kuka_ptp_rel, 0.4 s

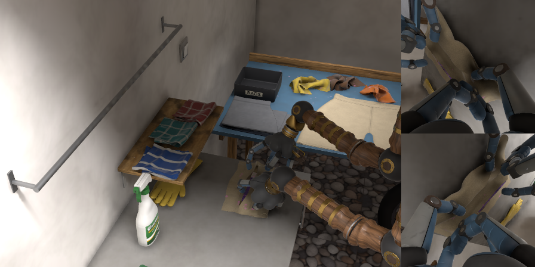R joints 83 -21 -46 106 17 -88 -44, 528 -248 948, 37 38 -85, 92 0 40, 62, tips 0 -22 163, -26 0 109, 0 60 179, 16 0 140. L joints -6 -6 -26 96 11 -58 21, 523 -122 933, 36 -46 -81, -91 1 -41, 63, tips 0 23 171, -27 0 110, 0 -60 179, 15 0 140. Torso joints 670. Base. Camera 279 1205 2206, 26 -76 -59, -95 -32 -1

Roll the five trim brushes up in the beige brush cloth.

R: GRIP(64.2)
L: GRIP(64.3)
L: SET_thumb({thumb_x 0.0, thumb_y -0.3, thumb_z -0.9})
